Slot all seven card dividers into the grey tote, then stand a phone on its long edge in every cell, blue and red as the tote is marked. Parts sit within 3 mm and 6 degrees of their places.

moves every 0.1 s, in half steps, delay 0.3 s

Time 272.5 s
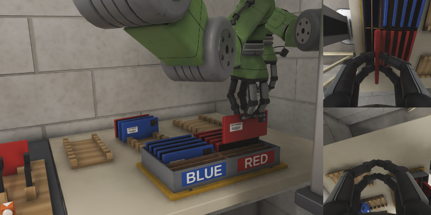C511 R586537495500600500522500402000t518493644i518504644m482505643r482494643e594492421 L552542428496600507457492590004t518510646i518490646m482490646r482510646e514501361

hold
Rt500507497i500490495m500490495r500510495 Li500528483m500529484
Rt500516492i500478487m500478487r500522487
Rt500519490i500474484m500473483r500527484
Rt500512494i500483490m500482490r500517491
Rt500504498i500493497m500492497r500507497
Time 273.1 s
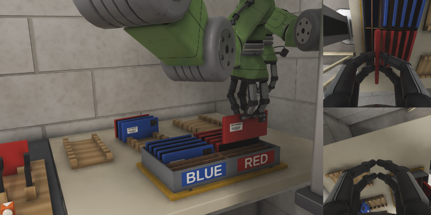C511 R586537495500600500522500402000t518491644i518505644m482506644r482493644e594492421 L552542428496600507457492590004t518510646i518490645m482490646r482510646e514500361

Rt500497501i500502501m500502501r500498501
Ri500502501r500498501
Ri500502501
Rt500502499i500497499m500496498r500503499
Rt500512495i500484492m500485492r500515492
Rt500520489i500474483m500475483r500525483
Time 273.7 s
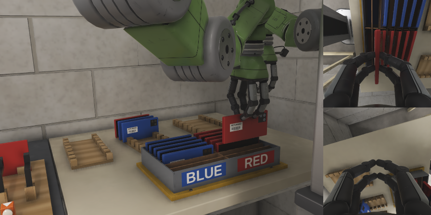C511 R586537495500600500522500402000t518490645i518505645m482507644r482493644e594492421 L552542428496600507457492590004t518510646i518490645m482490646r482510646e514501361

Rt500515492i500479487m500480487r500520487
Rt500507496i500489494m500490495r500510495
Rt500500499i500499500m500500501r500500501
Rt500497501i500503501m500504502r500496502
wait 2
Rt500507497i500491496m500491496r500509496
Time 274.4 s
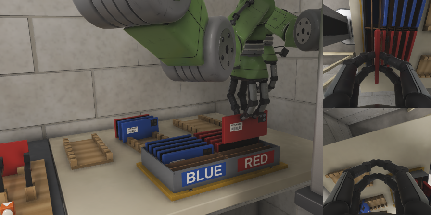C511 R586537495500600500522500402000t518492644i518504644m482506643r482494643e594492421 L552542428496600507457492590004t518510646i518490645m482490646r482510646e514501361

Rt500516492i500479488m500478488r500521488
Rt500520489i500473483m500473483r500527483
Rt500513493i500481489m500481489r500519490
Rt500506497i500491495m500491496r500509496
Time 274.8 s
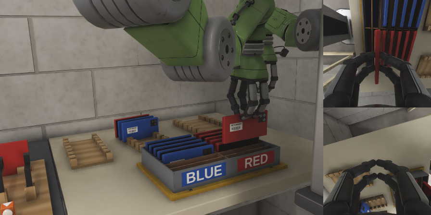C511 R586537495500600500522500402000t518493644i518504644m482505643r482494643e594492421 L552542428496600507457492590004t518510646i518490645m482490646r482510646e514501361

Rt500498501i500501501m500501501r500499501
Rt500497501i500502502m500503502r500497502
Ri500502501m500502501r500498501
Rt500500499i500499500m500500499r500501500
Rt500510496i500486493m500486493r500514493
Rt500518491i500475484m500475485r500525485
